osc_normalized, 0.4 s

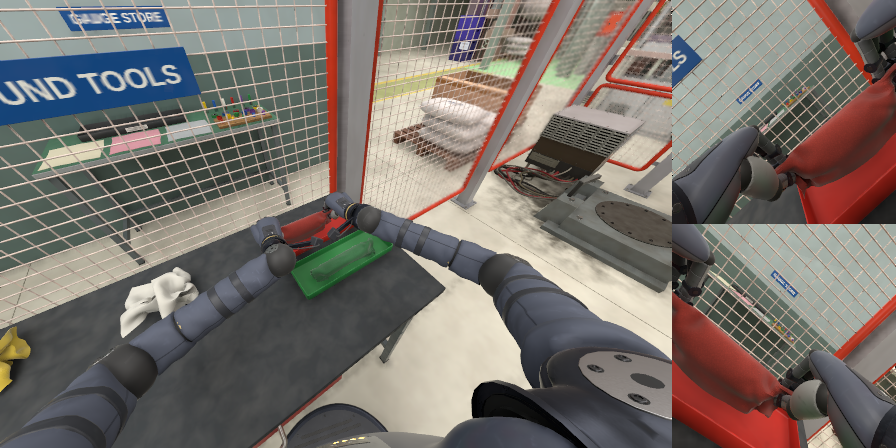R 692 -143 953, 50 14 -85, 79 33 52, 0, tips 15 40 125, 23 53 126, 3 50 125, -12 47 122, -27 49 109. L 636 49 954, 50 14 -86, -85 -12 -51, 0, tips 16 -37 124, 22 -51 126, 6 -50 126, -13 -47 121, -28 -49 109. Base. Head -15 45. Camera 130 -22 1478, 68 -18 -71, -26 -97 0

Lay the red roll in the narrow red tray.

[0.236, -0.053, -0.034, 0.029, -0.098, 0.044, 1.00, 0.000, 0.000, 0.000, 0.000, 0.000, 0.000, 0.000, 0.000, 0.000, 0.000, 0.000, 0.000, 0.000, 0.000, 0.000, 0.198, -0.060, -0.030, 0.033, -0.100, 0.053, 1.00, 0.000, 0.000, 0.000, 0.000, 0.000, 0.000, 0.000, 0.000, 0.000, 0.000, 0.000, 0.000, 0.000, 0.000, 0.000, 0.000, 0.000, 0.000, 0.000, 0.000]
